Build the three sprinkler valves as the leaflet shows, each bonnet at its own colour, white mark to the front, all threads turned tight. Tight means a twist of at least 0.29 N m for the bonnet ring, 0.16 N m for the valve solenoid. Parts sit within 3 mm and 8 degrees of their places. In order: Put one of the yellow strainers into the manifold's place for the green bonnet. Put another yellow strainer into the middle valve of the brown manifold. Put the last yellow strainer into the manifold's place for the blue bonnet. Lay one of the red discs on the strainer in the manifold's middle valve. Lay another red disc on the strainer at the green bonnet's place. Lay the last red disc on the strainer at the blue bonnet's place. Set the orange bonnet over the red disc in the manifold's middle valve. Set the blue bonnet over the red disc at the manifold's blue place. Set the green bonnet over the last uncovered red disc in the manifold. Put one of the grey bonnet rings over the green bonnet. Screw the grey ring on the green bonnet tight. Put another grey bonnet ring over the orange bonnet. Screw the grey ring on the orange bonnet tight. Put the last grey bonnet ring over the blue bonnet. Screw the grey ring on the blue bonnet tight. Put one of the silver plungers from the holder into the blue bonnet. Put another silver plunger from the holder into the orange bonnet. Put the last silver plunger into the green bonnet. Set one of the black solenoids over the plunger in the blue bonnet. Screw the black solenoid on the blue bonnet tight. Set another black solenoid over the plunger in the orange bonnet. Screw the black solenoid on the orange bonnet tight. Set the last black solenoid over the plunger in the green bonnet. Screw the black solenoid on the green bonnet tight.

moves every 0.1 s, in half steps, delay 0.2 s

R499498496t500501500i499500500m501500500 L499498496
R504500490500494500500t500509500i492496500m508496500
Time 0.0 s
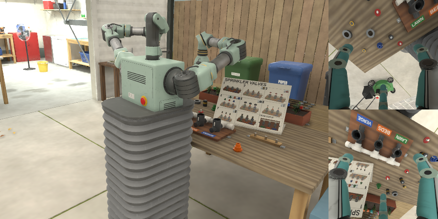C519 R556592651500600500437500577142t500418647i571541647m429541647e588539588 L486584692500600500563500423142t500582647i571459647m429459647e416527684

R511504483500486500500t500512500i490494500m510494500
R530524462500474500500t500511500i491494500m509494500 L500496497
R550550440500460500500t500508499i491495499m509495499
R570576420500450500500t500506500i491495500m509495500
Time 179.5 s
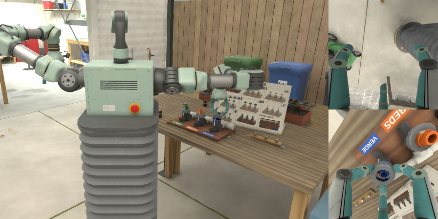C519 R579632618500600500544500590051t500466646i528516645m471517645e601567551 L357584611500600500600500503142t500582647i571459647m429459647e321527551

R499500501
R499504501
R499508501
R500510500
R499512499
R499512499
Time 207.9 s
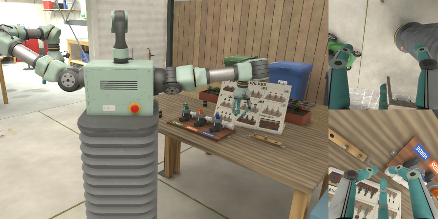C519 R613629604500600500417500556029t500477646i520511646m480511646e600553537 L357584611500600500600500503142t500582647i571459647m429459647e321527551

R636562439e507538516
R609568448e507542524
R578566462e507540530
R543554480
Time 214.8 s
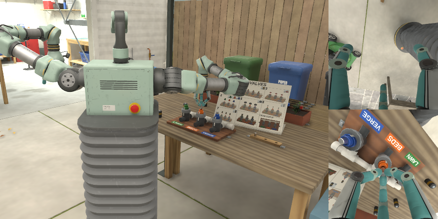C519 R558624638500600500417500556007t500488646i510505646m490505646e593581579 L357584611500600500600500503142t500582647i571459647m429459647e321527551

R500512497
R500512497
R499512499
R500512497
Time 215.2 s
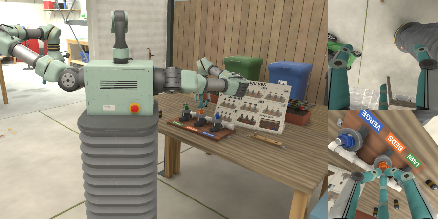C519 R558626638500600500417500556007t500488646i510505646m490505646e593582579 L357584611500600500600500503142t500582647i571459647m429459647e321527551

R500514497
R500512497
R500510497
R500496497
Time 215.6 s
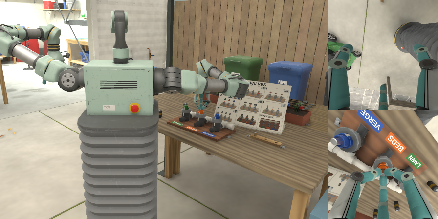C519 R558629638500600500417500556006t500488645i510505646m490505646e593583578 L357584611500600500600500503142t500582647i571459647m429459647e321527551

Ri489493494m512494493
hold
hold
R500498497
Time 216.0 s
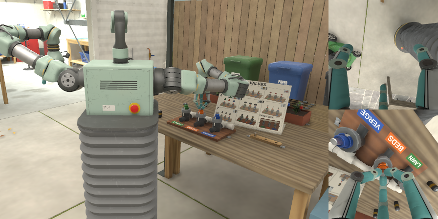C519 R558628638500600500417500556007t500488645i510505646m491505646e593583578 L357584611500600500600500503142t500582647i571459647m429459647e321527551

hold
Rt500505497i493496496m507496496
Rt500501500i499500500m501500500
Rt500499500i501501500m499501500
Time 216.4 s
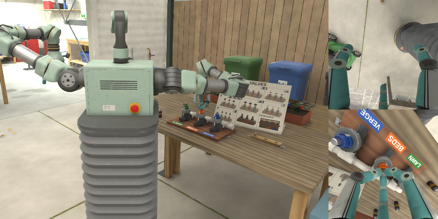C519 R558628638500600500417500556007t500488645i510505646m491506646e593583578 L357584611500600500600500503142t500582647i571459647m429459647e321527551

Rt500497500i502501500m498501500
Rt500496500i503502500m497502500
hold
Rt500499500i503502500m497502500
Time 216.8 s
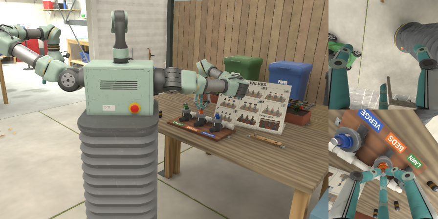C519 R558628638500600500417500556012t500485646i512507646m488507646e593583578 L357584611500600500600500503142t500582647i571459647m429459647e321527551

Rt500499500i503501500m497501500
R499488499t500494500i506503500m494503500
R500468497i505503500m494503500
R509444494501498501500
R526424486500496500500
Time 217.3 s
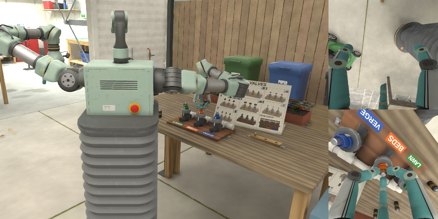C519 R558628638500600500417500556022t500481646i517509646m484509646e593582579 L357584611500600500600500503142t500582647i571459647m429459647e321527551

R554424472500494500500i501501500
R588448452500494500500
R618482437500494500500
R636514430500492500500
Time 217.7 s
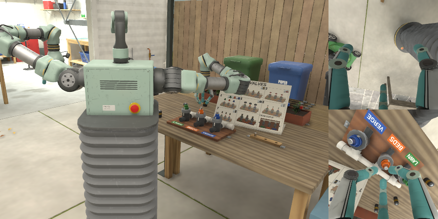C519 R563617636500600500416500554029t500478646i519511646m480511646e596576574 L357584611500600500600500503142t500582647i571459647m429459647e321527551

R642530427500492500500
R642538427500492500500
R640540429500494500500
R639540430500494500500
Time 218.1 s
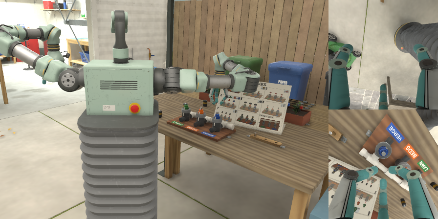C519 R585619625500600500414500550029t500477646i520511646m480511646e601569554 L357584611500600500600500503142t500582647i571459647m429459647e321527551

R639542430501494499500
R638546429501492499500
R632556432501492499500
R619572436501492499500
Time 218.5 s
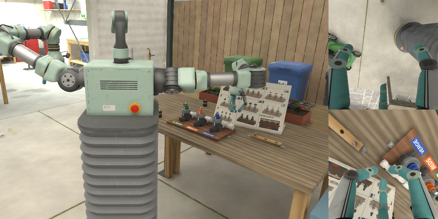C519 R609626614499600500412500547029t500477646i520511646m480511646e601561543 L357584611500600500600500503142t500582647i571459647m429459647e321527551

R596582450501494499500
R564584465500494497500
R534572480499494499500
R513552490499494499500
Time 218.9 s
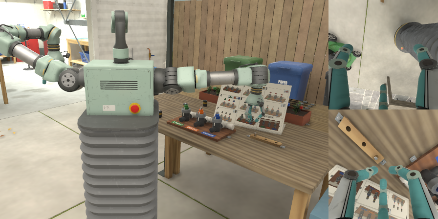C519 R629639604499600500410499543029t500477646i520511646m480511646e601562542 L358584611500600500600500503142t500582647i571459647m429459647e321527551

R504532496
hold
R499504499
hold
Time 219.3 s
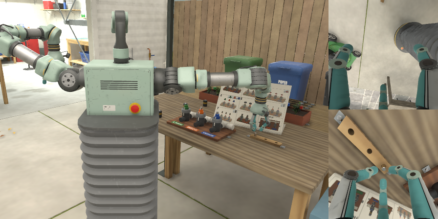C519 R632648602500600500408500540029t500477646i520511646m480511646e601564544 L358584611500600500600500503142t500582647i571459647m429459647e321527551

R497498497
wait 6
R496496499
hold
hold
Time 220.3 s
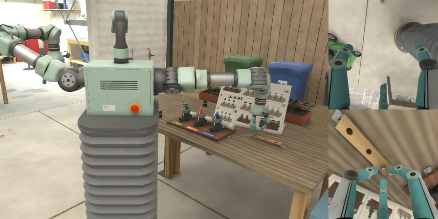C519 R632648602500600500409500540029t500477646i520511646m480511646e601564544 L358584611500600500600500503142t500582647i571459647m429459647e321527551

R499496499
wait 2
R499508499
R497520497t500503500i497498500m503498500
R497526497i496498500m504498500
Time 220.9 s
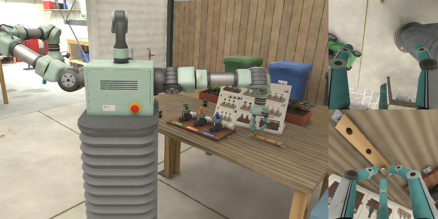C519 R631648603500600500409500540029t500477646i520511646m480511646e601564544 L358584611500600500600500503142t500582647i571459647m429459647e321527551

R499522496
R500512497t500503501i496498500m504498500
Rt500503501i496498500m504498500
R499500499t500504500i496498500m504498500
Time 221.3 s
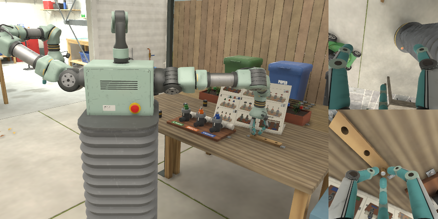C519 R631653602500600500409500540022t500481646i516509646m484509646e601565545 L358584611500600500600500503142t500582647i571459647m429459647e321527551

Rt500505500i496497500m504498500
Rt500505500i496497500m504498500
Rt500505500i496497500m504498500
Rt500505500i496498500m504498500
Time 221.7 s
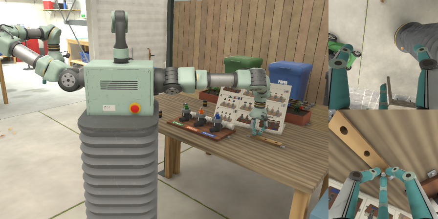C519 R631653602500600500409500540011t500486647i512507647m488507646e601566545 L358584611500600500600500503142t500582647i571459647m429459647e321527551

Rt500502499i497499499m502498499
Rt500505497i492496495m508495495
Rt500509494i487493491m513492491
Rt500511494i487492491m514492491
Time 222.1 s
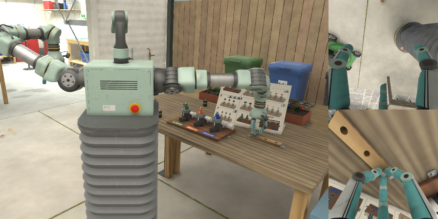C519 R631653602500600500409500540008t500488647i510506647m489506647e601566545 L357584611500600500600500503142t500582647i571459647m429459647e321527551

R499492499m513493492
R499476499t500510495i488493493
R494452500
R483424506
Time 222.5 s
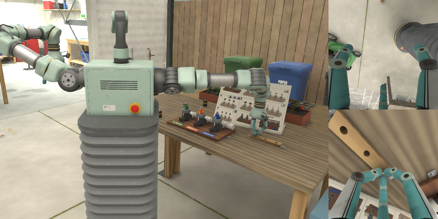C519 R631653602500600500409500540006t500488646i509505646m490506646e601565545 L358584611500600500600500503142t500582647i571459647m429459647e321527551

R466404517e499480479
R436400535e499486487
R406408553e500500503
R384424567
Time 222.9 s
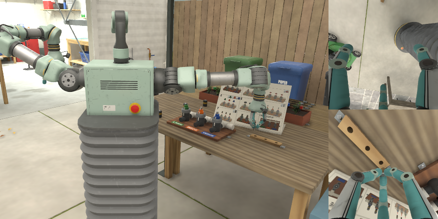C519 R627639605500600500409500540006t500488646i509505646m490506646e601562542 L358584611500600500600500503142t500582647i571459647m429459647e321527551

R371440574
R367450578
R364456578
R364456578
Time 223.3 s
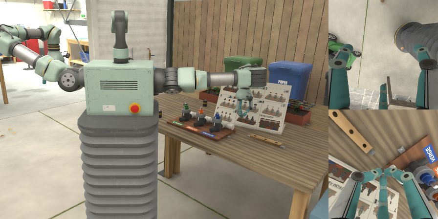C519 R607628617500600500409500540006t500488646i509505646m490506646e601564547 L357584611500600500600500503142t500582647i571459647m429459647e321526551

R364458578
R364456578
R364458578e468538621
R364458578e460520627
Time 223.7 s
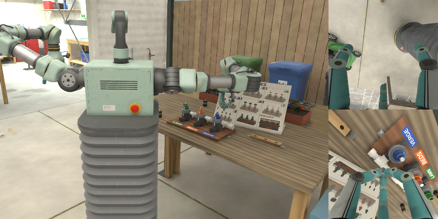C519 R584621630500600500409500541006t500488646i509505646m490506646e599573562 L357584611500600500600500503142t500582647i571459647m429459647e321527551

R364458578e451502630
R364458578e443488630
R364464578e437474624
R371482574e433478614
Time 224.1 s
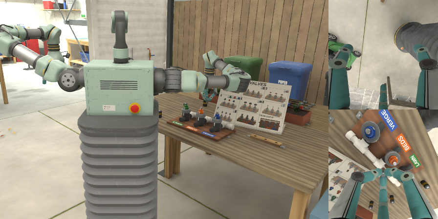C519 R561615644500600500409500541006t500488646i509505646m490506646e592575583 L357584611500600500600500503142t500582647i571459647m429459647e321527551

R382506569
R412532550
R442550532
R473550513
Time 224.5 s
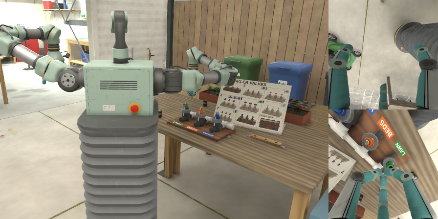C519 R540614656500600500409500541006t500488646i509505646m490506646e580573600 L357584611500600500600500503142t500582647i571459647m429459647e321527551

R491538503
R499520499
R500510497
hold
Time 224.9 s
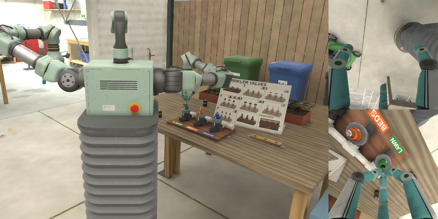C519 R537622657500600500409500541006t500488646i509505646m490506646e578578602 L357584611500600500600500503142t500582647i571459647m429459647e321527551

hold
hold
hold
hold
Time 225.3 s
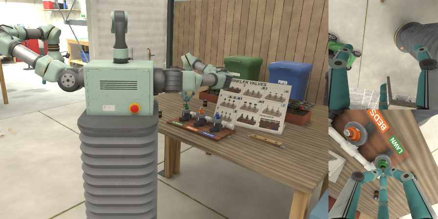C519 R537623657500600500409500541006t500488646i509505646m490506646e578578602 L357584611500600500600500503142t500582647i571459647m429459647e321527551

hold
hold
R503498497
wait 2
R501500499
R501502499
R501506499
R501508499
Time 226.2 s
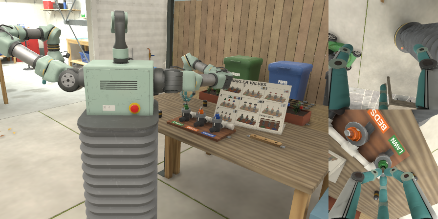C519 R537623657500600500409500541006t500488646i509505646m490506646e578578602 L357584611500600500600500503142t500582647i571459647m429459647e321527551

R501510499
R501512499
R500512497
R500514497
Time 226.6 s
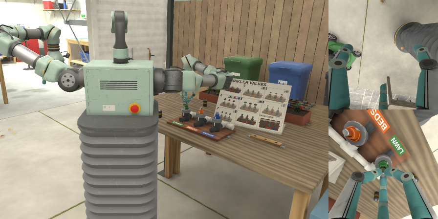C519 R537625658500600500409500541006t500488646i509505646m490506646e579579602 L357584611500600500600500503142t500582647i571459647m429459647e321527551

R500514497
R501512499
R501512499
R501512499
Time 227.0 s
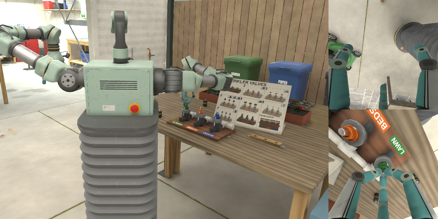C519 R537627658500600500409500541006t500488646i509505646m490506646e578581602 L357584611500600500600500503142t500582647i571459647m429459647e321527551

R500510497
hold
R500498497
hold
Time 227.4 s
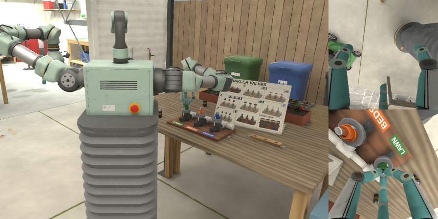C519 R537629658500600500409500541006t500488646i509505646m490506646e578582602 L357584611500600500600500503142t500582647i571459647m429459647e321527551

R501498499
hold
hold
Ri489493493m512492492
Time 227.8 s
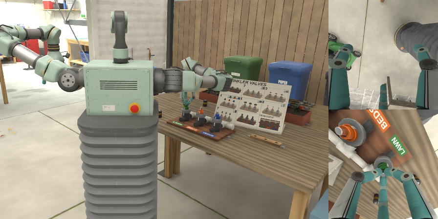C519 R537629658500600500409500541006t500488646i510505646m490506646e578582602 L357584611500600500600500503142t500582647i571459647m429459647e321527551

R501498496t500506497i494496496m507495496
Rt500501500i499500500m501500500
Rt500499500i501501500m499501500
Rt500497500i502501500m498501500
Rt500496500i503501500m497501500
Rt500496500i503502500m497501500
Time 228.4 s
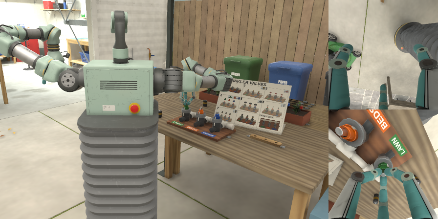C519 R537628658500600500409500541010t500487646i511506646m489507646e578582601 L357584611500600500600500503142t500582647i571459647m429459647e321527551

R501498499m497501500
Ri503502500m498501500
Rt500499500
Rt500499500m499501500
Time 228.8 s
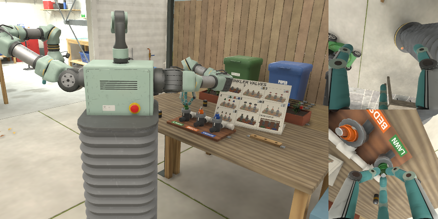C519 R537629658500600500409500541018t500483646i514508646m485508646e579582601 L357584611500600500600500503142t500582647i571459647m429459647e321527551

R500488497500498500500t500492500i507504500m493504500
R500470497500494500500t500485500i513508500m487508500
R491456503500480500500t500486500
R477450511500452500500m491505500
R450462524500424500500
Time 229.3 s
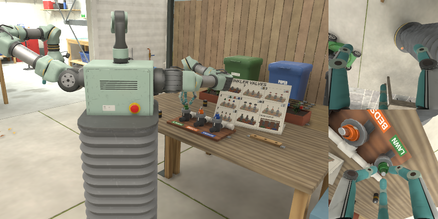C519 R537625658500600500407500537042t500470646i525515646m476514646e578580602 L357584611500600500600500503142t500582647i571459647m429459647e321527551

R423486539501404499500
R399512552500396500500
R389532559500394500500
R385544560501394501500
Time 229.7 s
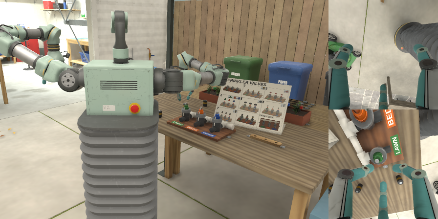C519 R527622663500600500401500490050t500467646i528517646m471516646e571575610 L357584611500600500600500503142t500582647i571459647m429459647e321527551

R388552560501394501500
R392556556501394501500
R402560552501394501500
R419560540501392501500
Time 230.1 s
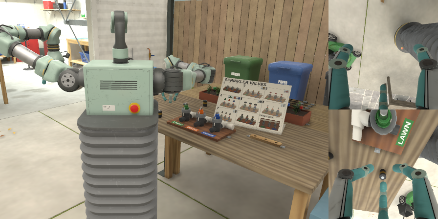C519 R507630674500600499425500434050t500467646i528517646m471516646e555576622 L357584611500600500600500503142t500582647i571459647m429459647e321527551

R443560528503392500500
R467550515503402500500
R487538507501424501500
R499522501501450501500
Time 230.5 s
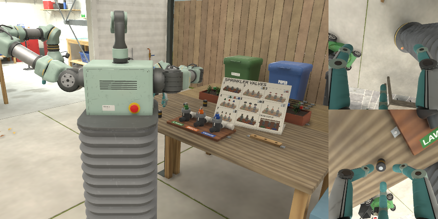C519 R495641680501600500477500403050t500467646i528517646m471516646e543578627 L357584611500600500600500503142t500582647i571459647m429459647e321527551

R501512499501474501500
hold
hold
hold
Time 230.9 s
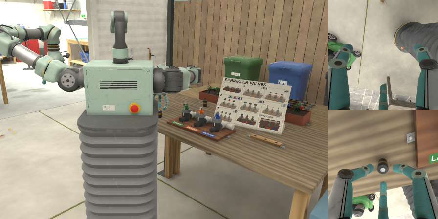C519 R495644680500600500499500400050t500467646i528517646m471516646e542579627 L357584611500600500600500503142t500582647i571459647m429459647e321527551

R503518497
R501538499t500504500i497498500m503498500
R501548499t500503499i496497499m504498499
R501542499t500510497i488493496m513493496
R501524499500500500500t500505500i496497500m505497500
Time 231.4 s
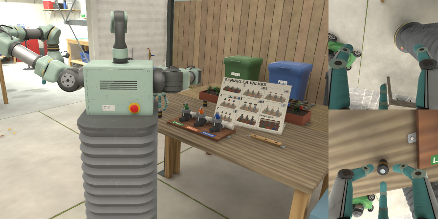C519 R495648680500600500499500400047t500469646i527516646m472516646e541582627 L357584611500600500600500503142t500582647i571459647m429459647e321527551

Rt500509501i492495501m508495501
Ri497498502m503498502
R503498497t500507498i490494496m510494496
Rt500513493i481489489m519489489
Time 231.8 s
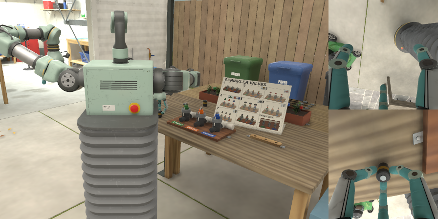C519 R495653680500600500499500400030t500477646i520511646m480511646e541584627 L357584611500600500600500503142t500582647i571459647m429459647e321527551

R504496496500498500500t500518490i476486484m524486484
R510480490500488500500t500518490
R517460477500474500500
R538438451500450500500t500518490i476486485m524487485e562462478
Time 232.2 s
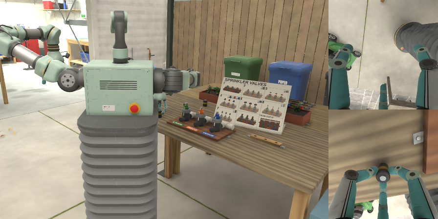C519 R495653680500600500500500400025t500479645i518510645m482510645e541584627 L357584611500600500600500503142t500582647i571459647m429459647e321527551

R558424423500430500500i476486484e594450461
R578416400500416500500t500519490i475485483m525486483e613444444
R588414387500412500500
R597416385499410501500
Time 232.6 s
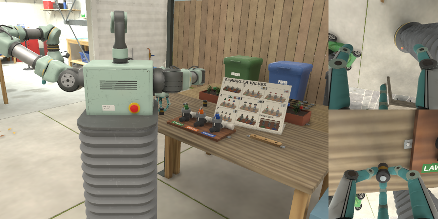C519 R501643672500600501529501404025t500479645i518510645m482510645e555576622 L357584611500600500600500503142t500582647i571459647m429459647e321527551

R603420388499410501500
R611426393497410500500
R618430400499410499500
R626434409499410499500
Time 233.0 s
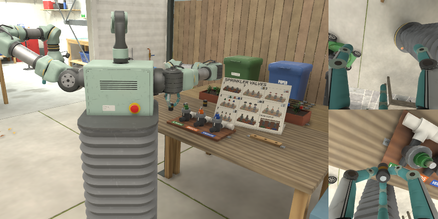C519 R518630654500600501572501431025t500479645i518510645m483509645e575566607 L357584611500600500600500503142t500582647i571459647m429459647e321527551

R632438415497410500500
R636442419497410500500
R639444422499410501500
R639446422500410500500
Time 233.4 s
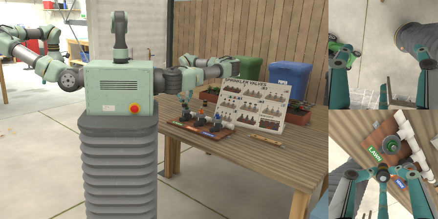C519 R539619639500600501597500476025t500479645i518510645m483509645e590560586 L357584611500600500600500503142t500582647i571459647m429459647e321527551

R641450423500410500500
R635468426499410499500
R626492432499410499500
R597524447499410499500
